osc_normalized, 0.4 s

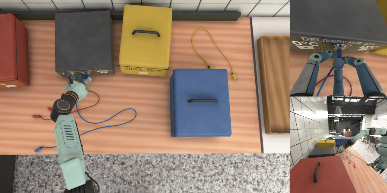R 653 527 49, 73 11 -67, 7 -99 -8, 15, tips 0 -10 143, -5 14 140, 18 -11 95. Base. Camera 488 164 1192, 17 6 -98, 41 -91 2

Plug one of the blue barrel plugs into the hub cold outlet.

[0.018, 0.006, -0.001, -0.001, 0.000, 0.073, 1.00, 0.000, 0.000, 0.000, 0.000, 0.000, 0.000, 0.000, 0.000, 0.000, 0.000, 0.000, 0.000]
